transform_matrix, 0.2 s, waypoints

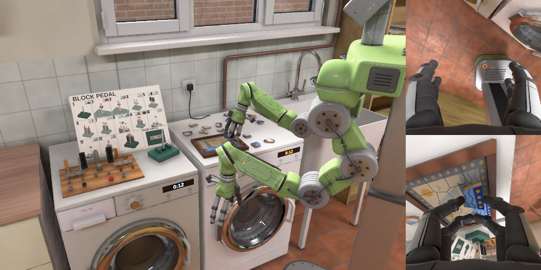R 592 -140 908, 22 31 -93, -67 74 9, 30, tips 18 -22 146, 18 24 147, -18 6 141, -18 -7 141. L 381 258 810, 0 0 -100, 0 -100 0, 126, tips 18 74 147, 18 -74 147, -18 -74 147, -18 74 147. Base. Camera -82 1109 1603, 50 -75 -43, -83 -55 -1
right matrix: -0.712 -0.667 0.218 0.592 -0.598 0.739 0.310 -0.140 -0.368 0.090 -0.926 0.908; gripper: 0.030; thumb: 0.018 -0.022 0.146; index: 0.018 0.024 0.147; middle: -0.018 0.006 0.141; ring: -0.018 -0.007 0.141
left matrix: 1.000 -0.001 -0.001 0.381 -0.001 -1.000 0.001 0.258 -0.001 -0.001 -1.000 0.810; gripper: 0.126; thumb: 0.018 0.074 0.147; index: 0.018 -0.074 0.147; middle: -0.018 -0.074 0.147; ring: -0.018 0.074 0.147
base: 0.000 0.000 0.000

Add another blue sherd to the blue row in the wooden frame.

right matrix: -0.691 -0.698 0.191 0.589 -0.625 0.708 0.329 -0.119 -0.364 0.108 -0.925 0.905; gripper: 0.015; thumb: 0.018 -0.010 0.142; index: 0.018 0.005 0.141; middle: -0.018 0.007 0.141; ring: -0.018 -0.008 0.141
base: 0.000 -0.001 0.000
